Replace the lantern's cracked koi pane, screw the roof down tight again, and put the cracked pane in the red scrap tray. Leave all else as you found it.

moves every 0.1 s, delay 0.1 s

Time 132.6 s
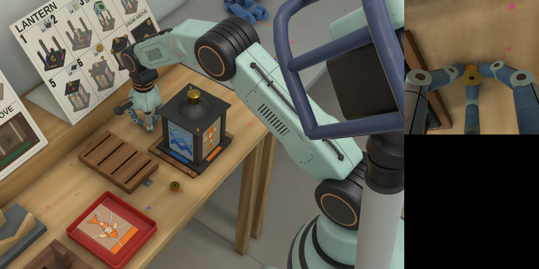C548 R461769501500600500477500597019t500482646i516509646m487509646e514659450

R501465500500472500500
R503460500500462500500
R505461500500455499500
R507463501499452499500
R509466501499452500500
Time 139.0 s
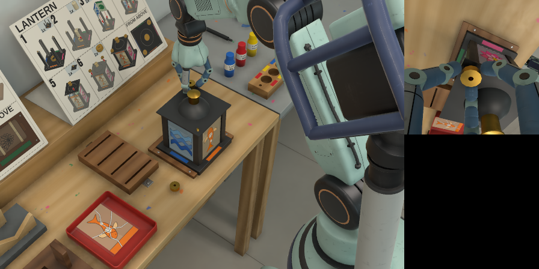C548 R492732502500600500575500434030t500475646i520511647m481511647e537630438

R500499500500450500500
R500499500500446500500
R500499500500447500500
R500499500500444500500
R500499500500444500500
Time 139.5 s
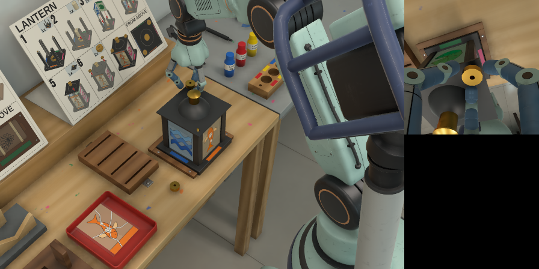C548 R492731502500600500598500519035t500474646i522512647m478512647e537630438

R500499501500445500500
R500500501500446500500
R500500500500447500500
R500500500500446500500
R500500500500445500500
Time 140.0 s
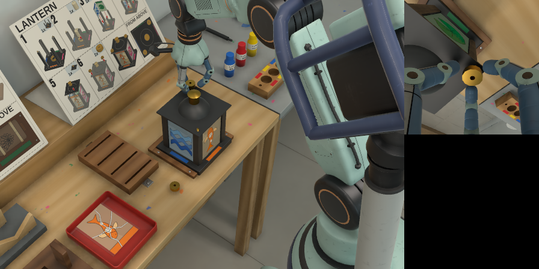C548 R492731502500600500522500598035t500474646i522512647m478512647e537630438

R500500500500445500500
R500500500500445500500
R500500500500446500500
R500500500500446499500
R500499500500446499500
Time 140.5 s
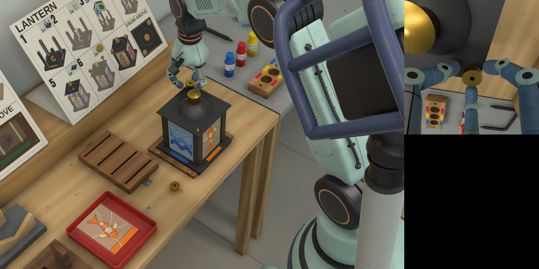C548 R492731502500600500434500575035t500474646i522512647m478512647e537630438

R500499500500446500500
R500500501500446500500
R500500501500446500500
R500500500500445500500
R500500500500445500500
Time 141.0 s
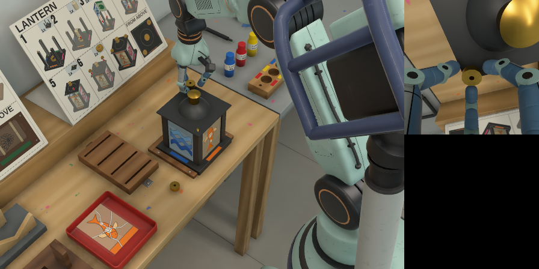C548 R492731502500600500402500481035t500474646i522512647m478512647e537630438

R500500500500446499500
R500500500500445499500
R500501500500445500500
R500501500500446500500
R500500500500447500500
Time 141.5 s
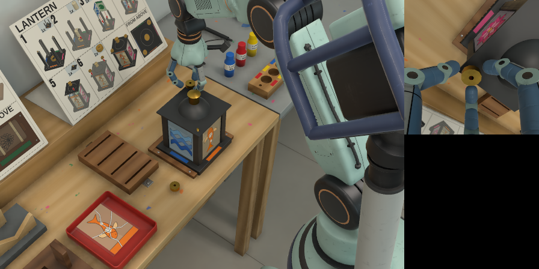C548 R492731502500600500468500405035t500474646i522512647m478512647e537630438

R500500500500455500500
R500500500500466500500
R500500500500480500500
hold
hold
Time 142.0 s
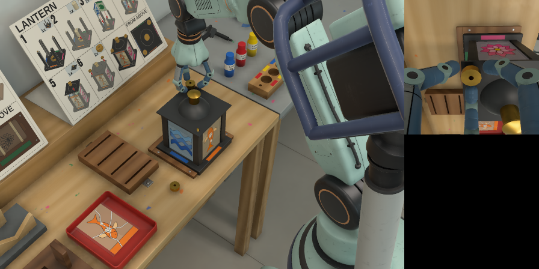C548 R492731502500600500540500408035t500474646i522512647m478512647e537630438

hold
Rt500505500i495498500m504498500
hold
Rt500505500m504498500
R500500500500501500500t500505500i495497500m504498500
Rt500502500m504498500
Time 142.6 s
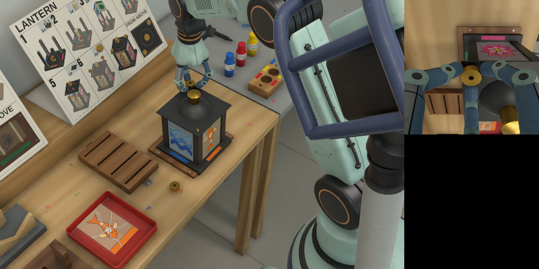C548 R492731502500600500540500408026t500479646i518511647m481511647e537630438

R500500500500503500500t500499500i495497500m505497500
R500500500500514500500t500505498i495497497m505497497
R500501500500526500500t500512495i488493493m512493493
R500501500500540500500t500517492i481490488m518489488
R500500500500549500500t500517492i480490488m519488488
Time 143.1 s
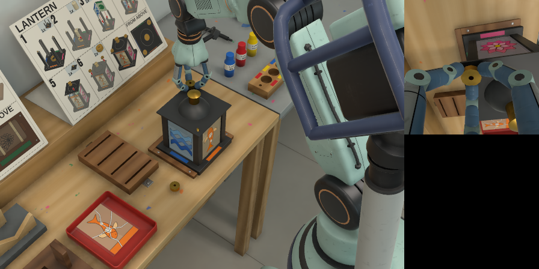C548 R492731502500600500519500402021t500481647i516508647m484510646e537630438

R500500500500553500500i480492488m518487488
R500500500500555500500m517486489
R500500500500555500500t500515493i479492489
R499499500500555500500i479493489
R499499500500555500500
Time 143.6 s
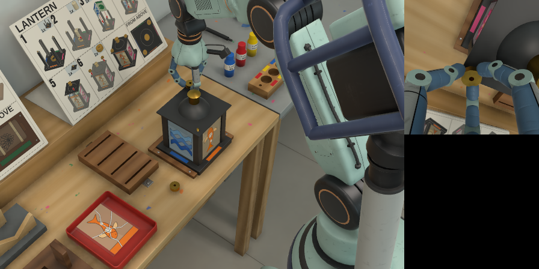C548 R493731502500600500428500431019t500482646i516507646m485510646e537630439

R500500500500554500500
R500500501500555500500
R500500501500556500500
R500500501500555500500m517485489
R500500500501555501500
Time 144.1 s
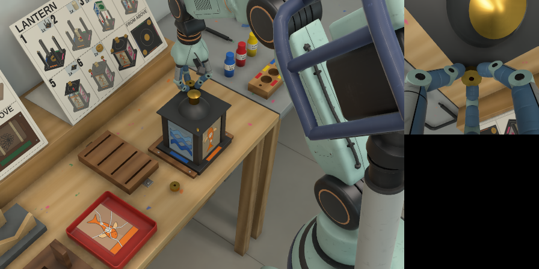C548 R492731502500600500404500528019t500482646i515507646m485510646e536630439

R500500500501554500500
R500500501500555500500
R501500501500555501500
R501500500500555501500
R501500500500554500500i479494488m517485488
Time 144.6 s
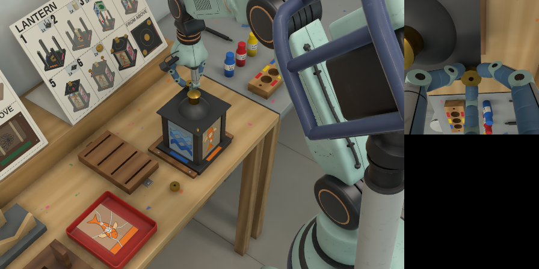C548 R492731502500600500486500599019t500482646i515508646m484510646e537630438

R501500500500554500500
R501500500500554500500
R501500500500556500500
R501500500500555500500
R501500499500555500500i481493489m519486488
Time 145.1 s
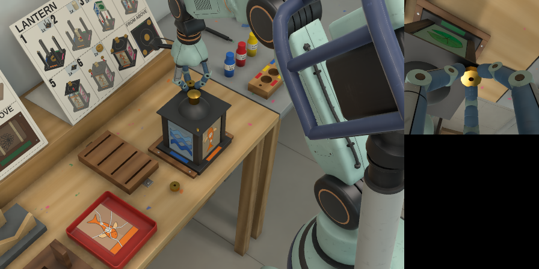C548 R492731503500600500572500569019t500482646i514508646m483509646e537630439

R501500499500555500500
R501500499500555500500
R500500499500555500500
R500500499500553500500
R500500499500545500500
